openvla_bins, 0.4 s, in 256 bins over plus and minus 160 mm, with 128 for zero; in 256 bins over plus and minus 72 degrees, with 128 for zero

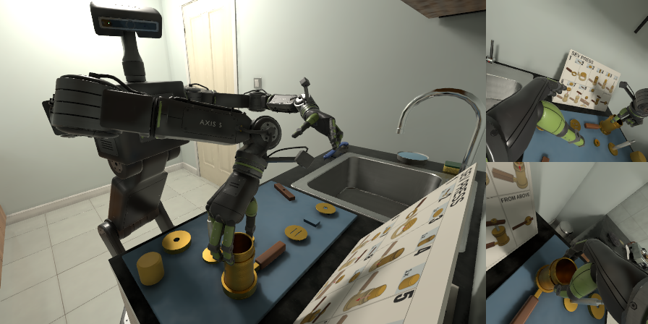R -10 161 430, 2 93 36, -59 30 -75, 53, tips 16 12 124, 24 79 125, 7 80 125, -10 43 56, -22 41 51. L 212 -73 665, -52 68 -52, -81 -19 55, 96, tips 15 12 123, 21 -106 124, 4 -106 125, -13 -107 122, -28 -104 102. Base. Camera 420, -3 -93 -37

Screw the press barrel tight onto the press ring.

129 128 128 128 133 130 101 128 128 128 128 128 128 128 128 128 128 128 128 128 128 128 128 128 128 128 128 128 255 128 128 128 128 128 128 128 128 128 128 128 128 128 128 128 128 128 128
